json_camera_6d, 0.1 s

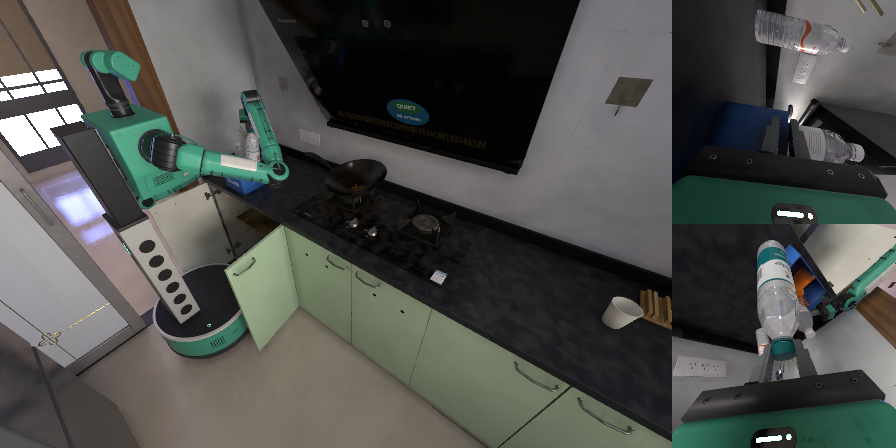R -436 -485 1446, -26 37 89, -95 6 -30, 30. L -614 -383 1766, 97 -17 16, -4 -78 -63, 14. Base. Camera 1687, -3 -78 -63
{"right": {"position": [-0.436, -0.485, 1.446], "rotation": [0.162, 0.926, -0.340, -0.953, 0.057, -0.297], "gripper": 0.030}, "left": {"position": [-0.614, -0.383, 1.766], "rotation": [-0.227, -0.604, 0.764, -0.036, -0.779, -0.626], "gripper": 0.014}, "base": [0.000, 0.000, 0.000]}

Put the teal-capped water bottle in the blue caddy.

{"right": {"position": [-0.486, -0.495, 1.443], "rotation": [0.166, 0.934, -0.317, -0.958, 0.076, -0.277], "gripper": 0.000}, "left": {"position": [-0.614, -0.380, 1.767], "rotation": [-0.227, -0.603, 0.765, -0.031, -0.780, -0.625], "gripper": 0.000}, "base": [0.000, 0.000, 0.000]}
